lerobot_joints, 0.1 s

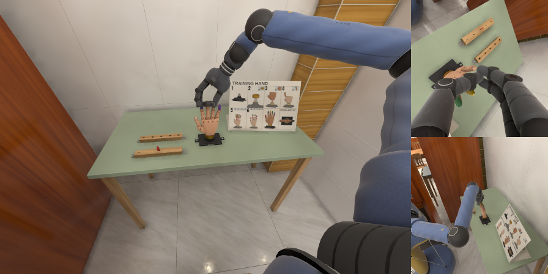R joints 118 59 -101 116 -60 19 116, 746 -217 245, 27 49 -83, 69 50 52, 0, tips 0 -3 173, 15 3 176, -15 8 177. Torso joints 498. Base. Head -18 39. Camera 136 -34 565, 73 -24 -64, -32 -95 0
{"j1.pos": 118.1, "j2.pos": 59.3, "j3.pos": -101.2, "j4.pos": 115.6, "j5.pos": -60.5, "j6.pos": 19.0, "j7.pos": 115.8, "grip.pos": 0, "thumb_x.pos": 0.0, "thumb_y.pos": -2.9, "thumb_z.pos": 172.9, "index_x.pos": 15.2, "index_y.pos": 3.3, "index_z.pos": 176.3, "middle_x.pos": -15.2, "middle_y.pos": 7.9, "middle_z.pos": 176.9, "t1.pos": 498.3, "forward.pos": 0.0, "left.pos": 0.0, "turn_left.pos": 0.0, "pan.pos": -18.5, "tilt.pos": 39.3}

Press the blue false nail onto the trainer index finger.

{"j1.pos": 118.1, "j2.pos": 59.2, "j3.pos": -101.1, "j4.pos": 115.5, "j5.pos": -60.6, "j6.pos": 19.2, "j7.pos": 115.8, "grip.pos": 0, "thumb_x.pos": 0.0, "thumb_y.pos": 19.1, "thumb_z.pos": 159.1, "index_x.pos": 15.2, "index_y.pos": -15.7, "index_z.pos": 166.0, "middle_x.pos": -15.2, "middle_y.pos": -15.0, "middle_z.pos": 165.7, "t1.pos": 498.3, "forward.pos": 0.0, "left.pos": 0.0, "turn_left.pos": 0.0, "pan.pos": -18.4, "tilt.pos": 39.2}
